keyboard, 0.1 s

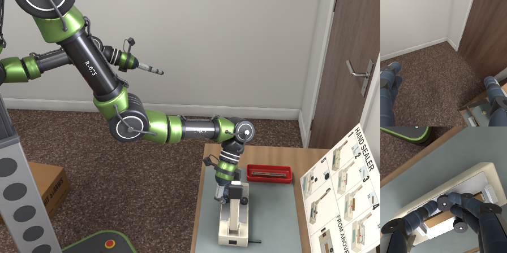R 83 921 852, 0 100 0, 55 0 84, 17, tips 0 -18 144, 12 16 146, -12 17 147. L -197 710 1350, 52 57 63, 77 0 -63, 126, tips 0 75 145, 12 -74 147, -12 -74 147. Base. Camera 1010, -2 60 80, 100 3 0

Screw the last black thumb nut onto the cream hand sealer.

R> f1 q6 thumb 0 -2 1 index 0 2 0 middle 0 2 0
